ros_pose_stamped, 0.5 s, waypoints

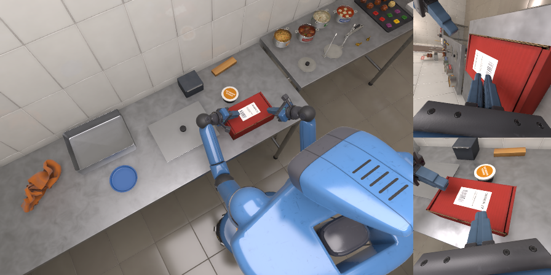R 509 -193 161, 65 36 -67, 48 -88 0, 0. L 580 -33 133, 5 -86 -50, -3 50 -87, 7. Base. Camera -3 386 1496, 36 -15 -92, -43 -90 -2
right_pose: {position: {x: 0.5089, y: -0.1929, z: 0.1613}, orientation: {x: -0.885, y: -0.225, z: -0.395, w: 0.101}}
right_gripper: {position: 0.0000}
left_pose: {position: {x: 0.5802, y: -0.0328, z: 0.1335}, orientation: {x: -0.026, y: 0.866, z: -0.499, w: 0.014}}
left_gripper: {position: 0.0069}
base: {forward: 0.0000, left: 0.0000, turn_left: 0.000}

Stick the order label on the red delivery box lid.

right_pose: {position: {x: 0.5856, y: -0.1580, z: 0.1178}, orientation: {x: -0.885, y: -0.225, z: -0.395, w: 0.101}}
left_pose: {position: {x: 0.5867, y: -0.0956, z: 0.1161}, orientation: {x: -0.025, y: 0.893, z: -0.449, w: 0.014}}
left_gripper: {position: 0.0000}
base: {forward: -0.0005, left: 0.0001, turn_left: 0.000}
